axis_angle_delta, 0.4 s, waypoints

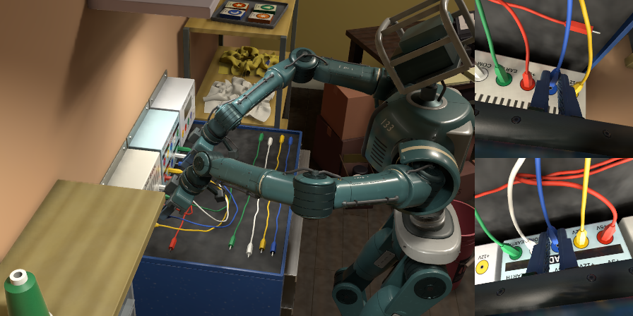R 659 -4 74, 59 -2 -81, 0 100 -2, 13. L 659 248 89, 57 -1 -82, 1 100 0, 13. Base. Camera 319 1377 1082, 11 -81 -57, -99 -15 3

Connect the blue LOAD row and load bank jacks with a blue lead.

right position: 1.5 0.0 0.1; rotation: 0.85 -0.51 -0.16 0.3; gripper: 0.0
left position: 1.5 0.0 0.1; rotation: -0.11 -0.98 0.18 0.4; gripper: 0.0
base: 0.0 0.0 0.0
